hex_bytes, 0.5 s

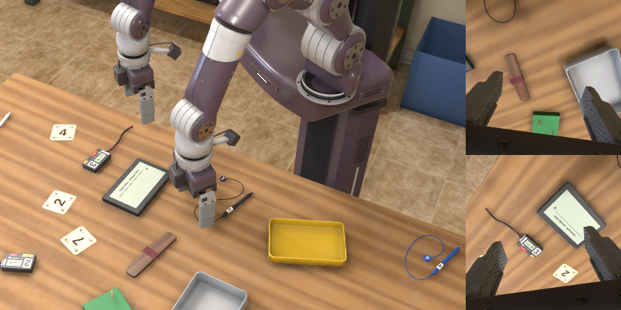R -184 989 1137, 0 100 0, 46 0 -89, 94. L -45 999 853, 0 100 0, 46 0 -89, 94. Base. Camera 1190, 2 71 70, 100 -3 0

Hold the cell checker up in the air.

6FC75B89B7A569A6540008A45EB9107C56618C16CF800800800
